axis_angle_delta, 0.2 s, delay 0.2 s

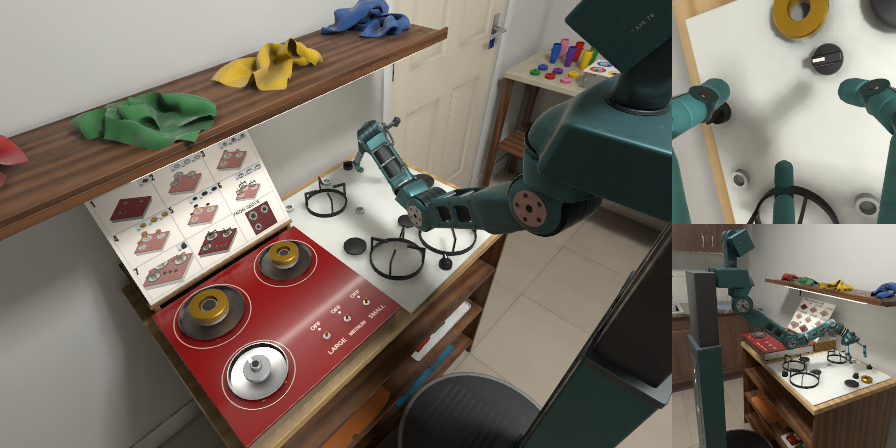R 676 -268 105, 21 -37 -91, -67 62 -41, 95, tips 0 -56 153, 49 28 153, -48 28 153. Base. Camera -42 585 834, 55 -50 -67, -71 -70 -6

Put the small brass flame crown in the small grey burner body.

position: -0.2 -9.1 -1.7; rotation: -0.02 -0.76 -0.65 6.4; gripper: 9.6; thumb: 0.0 0.0 0.0; index: 0.0 0.0 0.0; middle: 0.0 0.0 0.0
base: 0.0 0.0 0.0
